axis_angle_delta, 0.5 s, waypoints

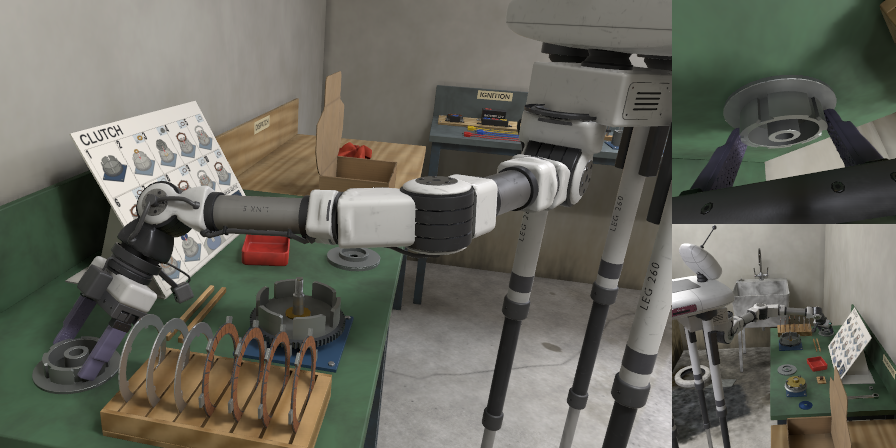R 1009 10 -11, 58 21 -78, -36 93 -1, 80. Base. Camera 954 712 424, -38 -86 -35, -92 38 6

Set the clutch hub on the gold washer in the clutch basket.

position: -0.9 -0.3 3.1; rotation: -0.02 0.04 -1.00 1.5; gripper: 7.0
base: 0.0 0.0 0.0
